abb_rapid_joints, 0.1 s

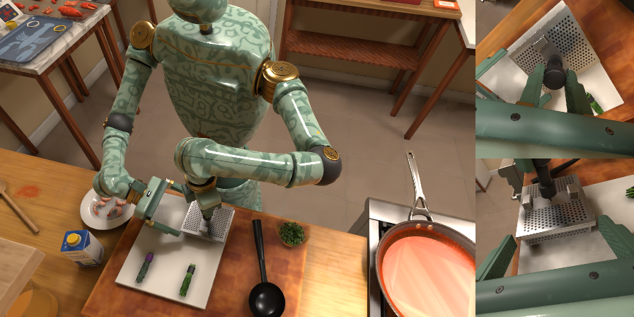R joints 60 0 -46 72 -111 82 -81, 492 159 1003, -21 90 -38, 97 22 0, 110. L joints 97 46 -72 104 -138 137 150, 476 227 1072, 0 0 -100, 61 80 0, 28. Torso joints 308. Base. Camera 754 462 1740, -54 -28 -79, -47 88 1
T_ROB_R: MoveAbsJ [59.9,-0.2,-45.8,72.1,-111.3,81.8,-80.9], vmax, fine, tool0;
T_ROB_R: g_MoveTo 110.0;
T_ROB_L: MoveAbsJ [97.5,46.0,-71.7,104.2,-137.6,137.0,149.8], vmax, fine, tool0;
T_ROB_L: g_MoveTo 28.0;
Set_torso [307.7];
Set_base [0.0,0.0,0.0];

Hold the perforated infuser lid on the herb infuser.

T_ROB_R: MoveAbsJ [59.7,-1.8,-45.8,71.3,-112.3,81.1,-80.5], vmax, fine, tool0;
T_ROB_L: MoveAbsJ [97.2,46.0,-71.6,104.5,-137.7,136.8,150.1], vmax, fine, tool0;
T_ROB_L: g_MoveTo 0.1;
Set_base [0.1,0.0,0.0];
